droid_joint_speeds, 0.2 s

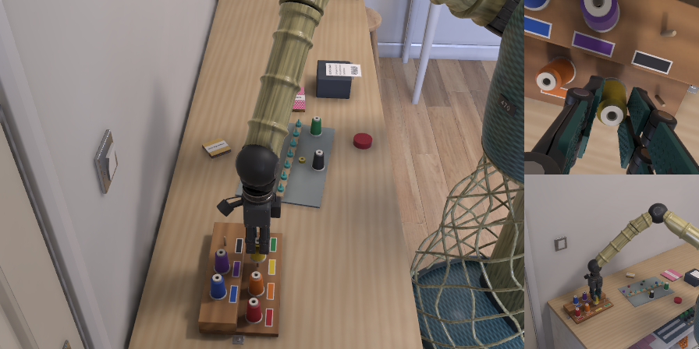R joints 116 4 36 85 -49 -49 73, 807 33 105, -1 -2 -100, -36 -93 2, 26. Torso joints 693. Base. Camera 1066 863 1080, -23 -71 -67, -95 31 0

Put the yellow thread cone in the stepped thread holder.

[-0.05, -0.03, -0.04, -0.01, -0.01, 0.06, 0.01, 0.80, 0.000, 0.000, 0.000, 0.00]
